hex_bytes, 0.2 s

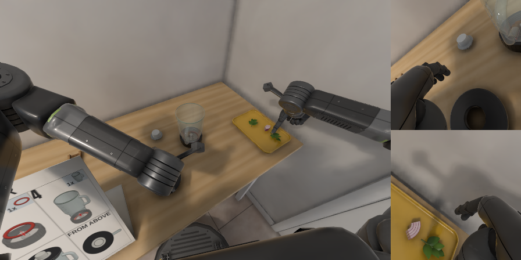R 369 457 423, 0 100 0, 82 0 57, 96, tips 16 -12 123, 23 103 125, 6 101 125, -10 40 66, -22 39 59. L -113 462 221, 0 100 0, 57 0 -82, 96, tips 15 28 113, 21 -122 114, 4 -122 115, -13 -122 111, -28 -117 92. Base. Head -10 49. Camera 543, 0 76 65, 100 0 0

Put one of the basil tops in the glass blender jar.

800800800800800800000800800800800800800800800800800800800800800800800800800800800800016800800800800800800800800800800800800800800800800800800800800
